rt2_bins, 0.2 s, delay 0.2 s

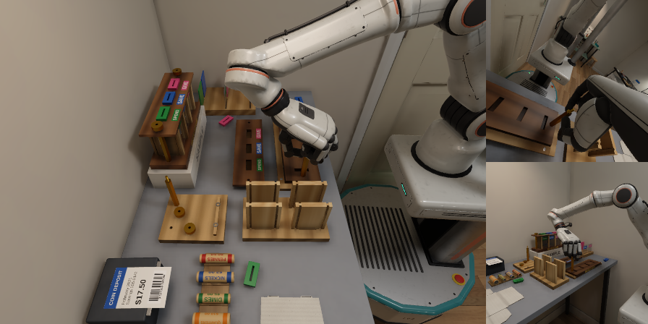R 501 145 102, -7 0 -100, -99 8 7, 5, tips 24 46 155, 26 82 157, 9 64 89, -14 61 79, -31 59 72. Base. Camera 610 645 620, 9 -67 -73, -100 -9 -3

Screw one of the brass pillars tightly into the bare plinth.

0 128 128 128 128 120 182 232 128 130 128 128 128 128 127 128 133 128 126 132 129 127 128 128 128 128
